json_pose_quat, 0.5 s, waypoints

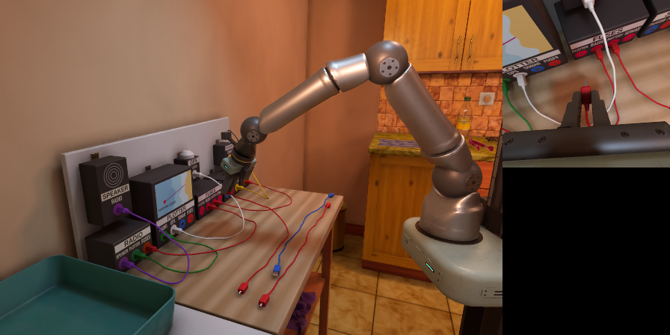R 677 -97 128, 40 -31 -86, -60 -80 1, 14. Base. Camera 569 856 454, 3 -96 -26, -100 -3 -1
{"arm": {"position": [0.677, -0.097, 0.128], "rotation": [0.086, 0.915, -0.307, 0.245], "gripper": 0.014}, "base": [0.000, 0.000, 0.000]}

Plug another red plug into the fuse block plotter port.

{"arm": {"position": [0.719, -0.135, 0.046], "rotation": [0.050, 0.947, -0.193, 0.254], "gripper": 0.000}}
